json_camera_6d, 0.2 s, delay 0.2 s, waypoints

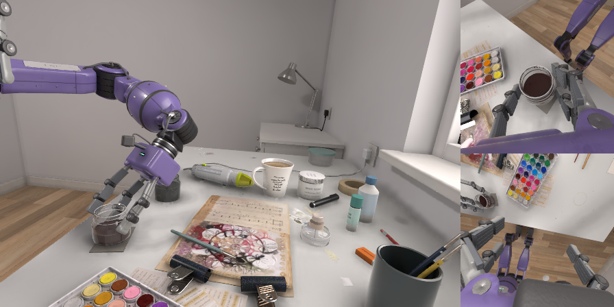R -265 -55 183, -5 96 26, -13 25 -96, 128. L -240 133 520, -48 80 -36, -78 -20 59, 70. Camera 324, 5 -96 -26
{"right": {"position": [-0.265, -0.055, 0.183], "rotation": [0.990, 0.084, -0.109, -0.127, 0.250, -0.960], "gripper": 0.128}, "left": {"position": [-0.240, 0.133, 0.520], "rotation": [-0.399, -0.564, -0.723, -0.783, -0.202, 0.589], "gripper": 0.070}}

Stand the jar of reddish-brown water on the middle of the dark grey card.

{"right": {"position": [-0.265, -0.055, 0.183], "rotation": [0.990, 0.085, -0.109, -0.127, 0.250, -0.960], "gripper": 0.128}, "left": {"position": [-0.240, 0.137, 0.521], "rotation": [-0.399, -0.564, -0.723, -0.783, -0.200, 0.588], "gripper": 0.060}}
